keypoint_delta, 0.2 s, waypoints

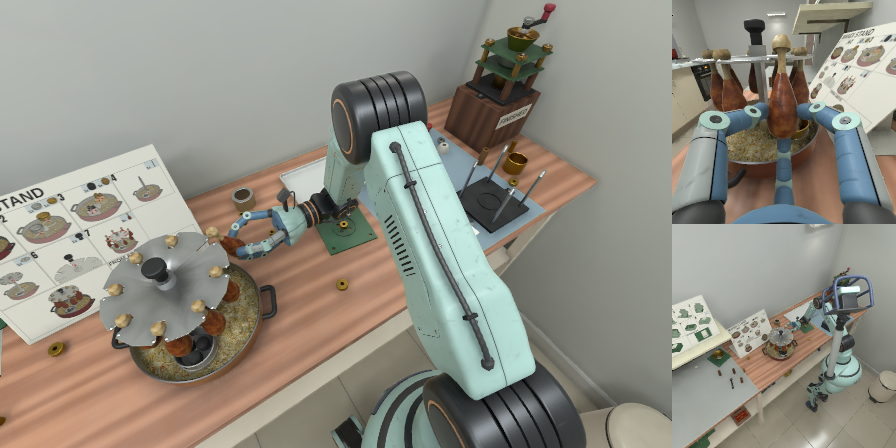R -202 538 361, -83 -3 -55, -48 52 70, 37, tips 0 -27 146, 21 12 146, -24 14 146. Base. Head -32 52. Camera 670, 0 79 62, 100 0 0

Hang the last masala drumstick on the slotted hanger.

R493500488493508510507492489t500512496i484490492m516491493 B500500500
